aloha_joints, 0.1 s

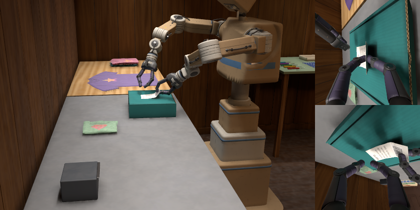R joints 101 7 -111 70 -42 5 19, 557 -8 128, 35 43 -84, -77 64 0, 13, tips 0 -15 146, 0 14 146. L joints 90 26 -112 114 -25 -46 141, 476 45 104, 64 -45 -62, -69 2 -73, 0, tips 0 4 145, 0 -7 146. Torso joints 460. Base. Camera 731 1834 628, -13 -94 -32, -99 13 0
[1.578, 0.450, -1.962, 1.991, -0.439, -0.805, 2.461, 0.00, 0.000, 0.004, 0.145, 0.000, -0.007, 0.146, 1.757, 0.118, -1.929, 1.217, -0.732, 0.096, 0.331, 0.10, 0.000, -0.015, 0.146, 0.000, 0.014, 0.146, 0.460, 0.000, 0.000, 0.000]

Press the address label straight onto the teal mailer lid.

[1.576, 0.449, -1.962, 1.989, -0.436, -0.805, 2.459, 0.00, 0.000, -0.016, 0.134, 0.000, 0.022, 0.128, 1.757, 0.119, -1.929, 1.217, -0.732, 0.096, 0.331, 0.11, 0.000, -0.015, 0.146, 0.000, 0.015, 0.146, 0.460, 0.000, 0.000, 0.000]
